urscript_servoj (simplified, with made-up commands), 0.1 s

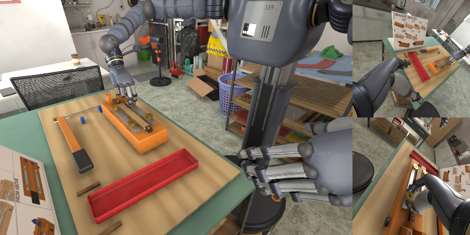R joints 87 63 -106 94 124 -52 -69, 495 -273 100, 0 0 -100, 14 99 0, 18, tips 16 30 124, 24 63 126, 5 62 125, -10 43 56, -22 42 51. L joints 34 49 -6 87 101 -90 20, 517 297 256, -36 -74 -57, -93 31 18, 96, tips 15 12 123, 21 -106 124, 4 -106 125, -13 -107 122, -28 -104 102. Torso joints 730. Base. Camera 766 371 441, -51 -67 -54, -78 63 -3
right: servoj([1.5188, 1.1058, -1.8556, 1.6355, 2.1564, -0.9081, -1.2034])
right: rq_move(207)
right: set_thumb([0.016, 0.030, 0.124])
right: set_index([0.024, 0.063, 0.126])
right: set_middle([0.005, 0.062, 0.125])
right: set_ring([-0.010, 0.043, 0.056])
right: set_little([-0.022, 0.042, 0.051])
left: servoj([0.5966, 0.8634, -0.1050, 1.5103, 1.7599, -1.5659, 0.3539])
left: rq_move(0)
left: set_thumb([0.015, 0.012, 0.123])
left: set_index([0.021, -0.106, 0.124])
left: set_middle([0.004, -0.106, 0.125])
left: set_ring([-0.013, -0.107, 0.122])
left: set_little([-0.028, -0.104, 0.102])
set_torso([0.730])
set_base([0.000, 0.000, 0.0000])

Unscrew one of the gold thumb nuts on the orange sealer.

right: servoj([1.4696, 0.9742, -1.7780, 1.4488, 2.2246, -1.2344, -1.6187])
right: rq_move(247)
right: set_thumb([0.016, 0.042, 0.121])
right: set_index([0.022, 0.053, 0.123])
right: set_middle([0.006, 0.058, 0.123])
right: set_ring([-0.010, 0.044, 0.055])
right: set_little([-0.021, 0.042, 0.051])
left: servoj([0.5964, 0.8630, -0.1051, 1.5090, 1.7601, -1.5659, 0.3526])
set_base([0.000, 0.000, -0.0005])
